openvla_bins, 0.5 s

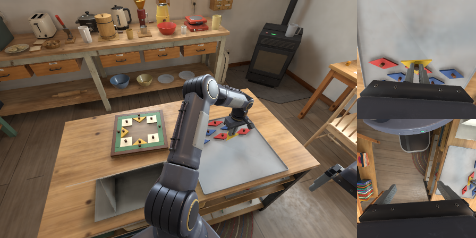R 355 199 368, 0 70 72, -47 -63 61, 110. L 289 76 919, 0 69 72, -93 26 -25, 12. Base. Head 62 46. Camera 802, 0 -69 -72

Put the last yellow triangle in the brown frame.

128 128 128 128 128 128 255 35 112 139 127 82 80 18 128 128 128 128 128
